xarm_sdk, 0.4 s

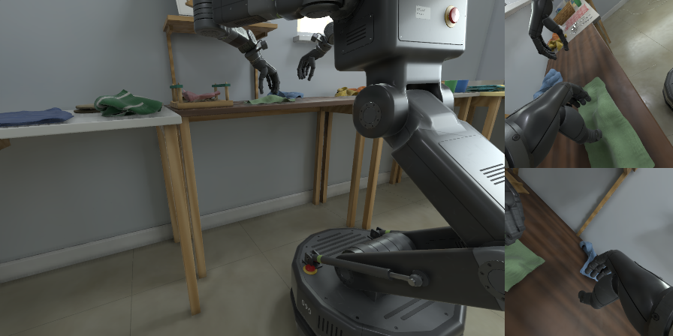R 600 -140 892, 17 4 -98, 96 24 18, 38, tips 15 20 124, 21 73 125, 4 73 125, -12 74 122, -28 75 109. L 554 89 835, 0 0 -100, -16 99 0, 63, tips 15 -8 125, 21 -86 126, 4 -86 125, -12 -86 122, -28 -88 109. Base. Camera -452 625 848, 87 -38 -32, -41 -91 -3
right.set_servo_cartesian([599.8, -140.4, 892.2, 169.9, -0.2, 104.0])
right.set_gripper_position(334)
right.move_thumb(14.8, 20.4, 124.4)
right.move_index(21.1, 73.0, 125.4)
right.move_middle(4.0, 73.2, 125.3)
right.move_ring(-12.3, 73.6, 121.7)
right.move_little(-28.0, 75.5, 109.2)
left.set_servo_cartesian([554.3, 88.9, 834.7, 179.8, -0.2, -171.0])
left.set_gripper_position(558)
left.move_thumb(14.8, -7.7, 124.5)
left.move_index(20.7, -86.0, 125.5)
left.move_middle(3.9, -85.5, 125.3)
left.move_ring(-12.4, -86.5, 121.8)
left.move_little(-27.7, -88.3, 108.8)
base.move(0.0, 0.0, 0.0)

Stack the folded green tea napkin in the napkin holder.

right.set_servo_cartesian([599.9, -140.3, 892.0, 169.9, -0.1, 104.0])
right.move_thumb(14.7, 20.3, 124.4)
right.move_index(21.2, 73.1, 125.4)
right.move_middle(3.9, 73.8, 125.4)
right.move_ring(-12.4, 73.7, 121.7)
right.move_little(-28.0, 75.3, 109.2)
left.set_servo_cartesian([557.5, 88.0, 812.4, 179.8, 0.2, -171.5])
left.set_gripper_position(559)
left.move_thumb(15.0, -7.7, 124.5)
left.move_index(20.9, -86.2, 125.5)
left.move_middle(3.9, -85.7, 125.3)
left.move_ring(-12.4, -85.6, 121.7)
base.move(0.1, 0.1, 0.0)
